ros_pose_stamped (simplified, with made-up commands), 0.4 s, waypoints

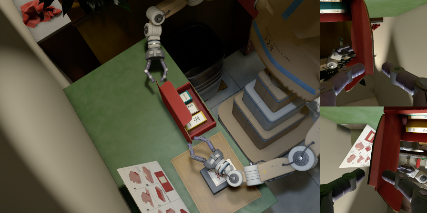R 547 -270 1045, 45 85 -29, -89 43 -13, 24, tips 0 -21 146, 0 20 147. L 568 79 1047, 27 -95 -14, 96 27 5, 24, tips 0 20 146, 0 -21 147. Base. Camera 697 426 2549, -6 -35 -93, -85 51 -14
right_pose: {position: {x: 0.5465, y: -0.2703, z: 1.0454}, orientation: {x: -0.461, y: 0.658, z: 0.271, w: 0.530}}
right_gripper: {position: 0.0236}
right_thumb: {thumb_x: 0.0000, thumb_y: -0.0207, thumb_z: 0.1459}
right_index: {index_x: 0.0000, index_y: 0.0195, index_z: 0.1467}
left_pose: {position: {x: 0.5684, y: 0.0789, z: 1.0466}, orientation: {x: 0.471, y: 0.589, z: -0.382, w: 0.535}}
left_gripper: {position: 0.0238}
left_thumb: {thumb_x: 0.0000, thumb_y: 0.0199, thumb_z: 0.1463}
left_index: {index_x: 0.0000, index_y: -0.0205, index_z: 0.1468}
base: {forward: 0.0000, left: 0.0000, turn_left: 0.000}

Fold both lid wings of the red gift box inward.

right_pose: {position: {x: 0.5532, y: -0.2577, z: 1.0445}, orientation: {x: -0.486, y: 0.670, z: 0.245, w: 0.504}}
right_gripper: {position: 0.0237}
right_thumb: {thumb_x: 0.0000, thumb_y: -0.0209, thumb_z: 0.1460}
right_index: {index_x: 0.0000, index_y: 0.0198, index_z: 0.1468}
left_pose: {position: {x: 0.5689, y: 0.0605, z: 1.0427}, orientation: {x: 0.477, y: 0.577, z: -0.374, w: 0.548}}
left_gripper: {position: 0.0240}
left_thumb: {thumb_x: 0.0000, thumb_y: 0.0201, thumb_z: 0.1464}
left_index: {index_x: 0.0000, index_y: -0.0209, index_z: 0.1464}
base: {forward: -0.0003, left: 0.0001, turn_left: 0.000}
